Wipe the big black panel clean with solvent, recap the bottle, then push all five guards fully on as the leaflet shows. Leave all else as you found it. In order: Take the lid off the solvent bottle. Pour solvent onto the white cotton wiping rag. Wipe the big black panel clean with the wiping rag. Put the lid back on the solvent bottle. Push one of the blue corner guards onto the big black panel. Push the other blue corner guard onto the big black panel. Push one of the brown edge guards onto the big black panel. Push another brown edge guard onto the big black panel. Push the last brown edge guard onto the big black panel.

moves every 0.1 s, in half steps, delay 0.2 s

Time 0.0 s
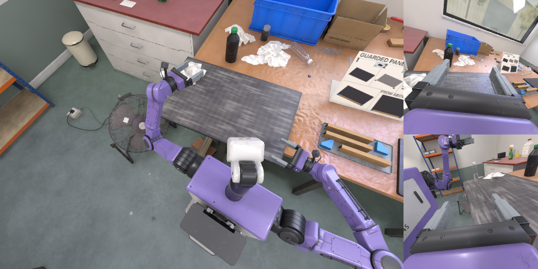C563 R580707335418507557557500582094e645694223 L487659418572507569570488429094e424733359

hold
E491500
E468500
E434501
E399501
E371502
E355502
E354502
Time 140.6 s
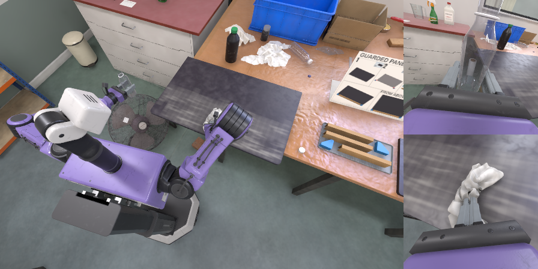C563 R498743394492571570599501510003e517625330 L385714446555514583583500445050e294675353

R318500582504480502500e399522576
R319500581506484503500e383522571
R321500582506488503500e370522562
R328500578506492503500e375528549
R340498570504494502500e393532537
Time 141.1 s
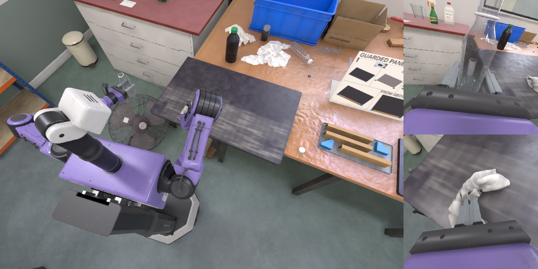C563 R461743412483568571597501523003e494629346 L385714446555514583583500445050e294675353

R361496559504496502500e422534527
R387492548e448530520
R428492531e474522513
hold
hold
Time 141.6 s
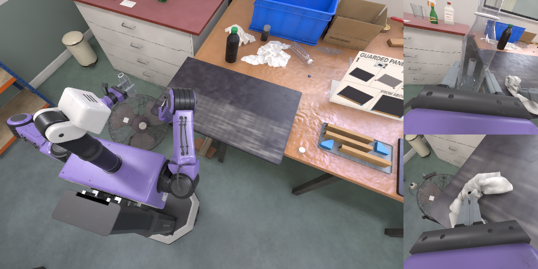C563 R433742425481566572597501525003e477635352 L385714446555514583583500445050e294675353

hold
hold
hold
hold
R500500500e535516509
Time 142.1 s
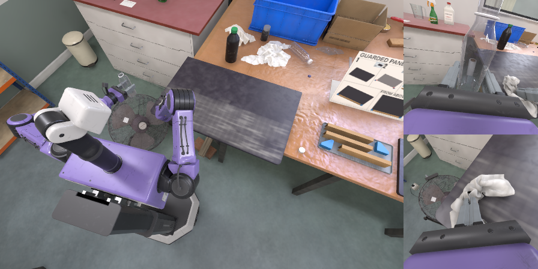C563 R432741425480566572597501525003e477635352 L385714446555514583583500445050e294675353

Re570534515
Re597552517
R501502499e603566515
Re601578510
R499502499e597588506
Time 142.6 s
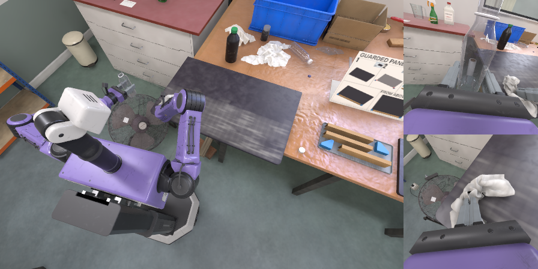C563 R432741425481566572597501525003e485639354 L385714446555514583583500445050e294675353

Re589596500
Re581604494
R500500500e574608487
R499500499501498501500e563614483
Re554618476
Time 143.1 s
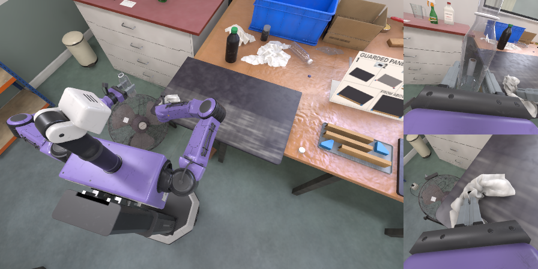C563 R432741425481566572597501525003e508662355 L385714446555514583583500445050e294675353

Re538600476
R500500500
hold
hold
hold
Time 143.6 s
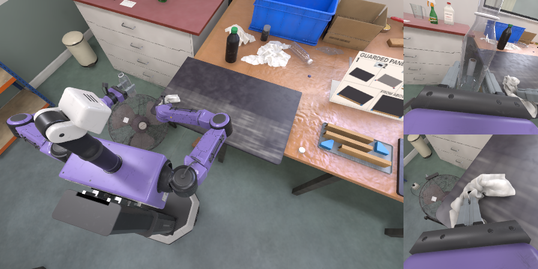C563 R432741425480566573597501525003e515679351 L385714446555514583583500445050e294675353

R506510495
R519518491500498497500
R545520478
R571514465497498497500
R604514451494500497500
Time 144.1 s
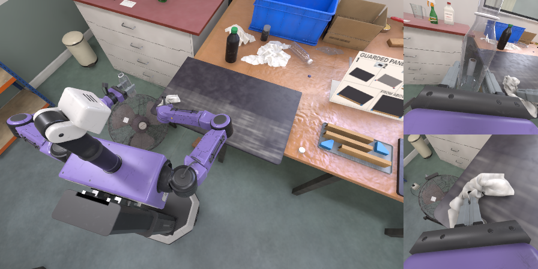C563 R434742425480565573597501526003e516680350 L385714446555514583583500445050e294675353

R627514441492502497500
R649514432492504497500e604488392
R661514424492506497500
R668514420490510498500
R671514420490514498500
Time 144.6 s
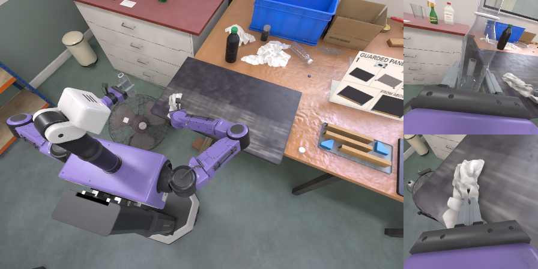C563 R457742414481566572597500525003e533677337 L385714446555514583583500445050e294675353

R671514420492518500500
R669514422493520498500
R671514420493524498500
R671514420494526500500
R671514420496530498500
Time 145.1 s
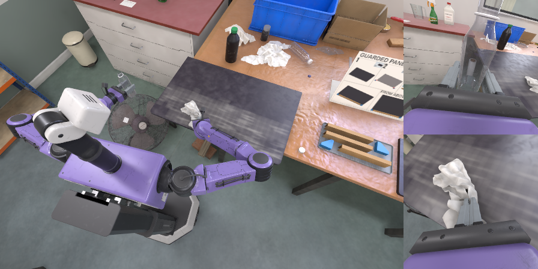C563 R495742396490569572599500513003e551674296 L385714446555514583583500445050e294675353

R671512420497534500500
R674512420496538498500
R675512419497540500500e463502382
R675512419497542500500
R675512419499542499500
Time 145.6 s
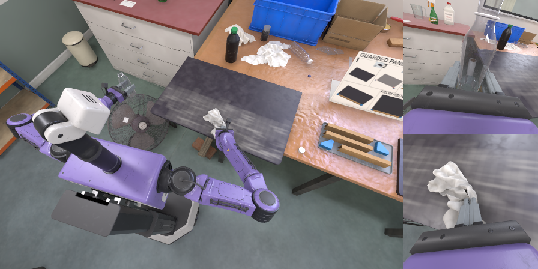C563 R527742381505569572600500493003e548675269 L385714446555514583583500445050e294675353

R675512419499544499500
R675512419499544499500
R675512416500546500500
R674512418500546500500e482498471
R668512420501544499500e489500485
